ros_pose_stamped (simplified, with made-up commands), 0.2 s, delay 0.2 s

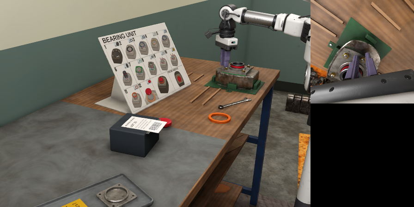R 824 -114 943, 0 0 -100, 99 -14 0, 18. Base. Camera -357 868 1360, 82 -43 -38, -47 -88 0
pose: {position: {x: 0.8243, y: -0.1139, z: 0.9430}, orientation: {x: 0.755, y: 0.655, z: 0.001, w: 0.001}}
gripper: {position: 0.0175}
base: {forward: 0.0000, left: 0.0000, turn_left: 0.000}

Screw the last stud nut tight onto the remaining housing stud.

pose: {position: {x: 0.8225, y: -0.1130, z: 0.9428}, orientation: {x: 0.676, y: 0.737, z: 0.001, w: 0.001}}
gripper: {position: 0.0000}
base: {forward: 0.0001, left: 0.0003, turn_left: 0.000}
